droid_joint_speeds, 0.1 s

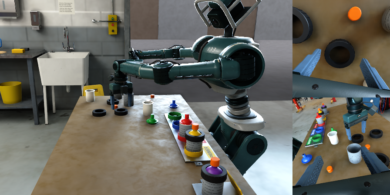R joints 61 73 -63 74 -28 90 -94, 446 -346 166, -1 94 -34, 100 1 1, 82. L joints 82 -12 -87 45 -99 88 -7, 526 -97 43, 0 0 -100, -90 -44 0, 85. Torso joints 388. Base. Camera 508 1231 490, -8 -95 -29, -100 8 1

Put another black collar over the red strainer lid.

[0.00, 0.00, 0.00, 0.00, 0.00, 0.00, 0.00, 0.26, 0.00, -0.01, 0.00, -0.03, 0.00, 0.00, -0.01, 0.23, 0.000, 0.000, 0.000, 0.00]
